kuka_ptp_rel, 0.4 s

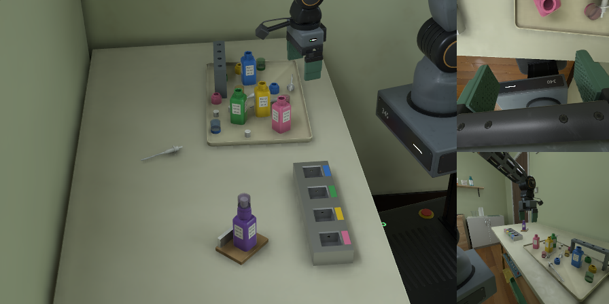R joints 3 3 113 0 64 -3, 430 -20 199, 0 0 -100, 0 -100 0, 94. Torso joints 408. Base. Camera 1057 1431 1082, -23 -78 -58, -95 31 -3

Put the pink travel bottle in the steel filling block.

PTP_REL {A1 0.08, A2 -0.15, A3 0.12, A4 0.03, A5 -0.01, A6 -0.09}
SET_base({forward 47.4, left 1.2, turn_left 3.26})
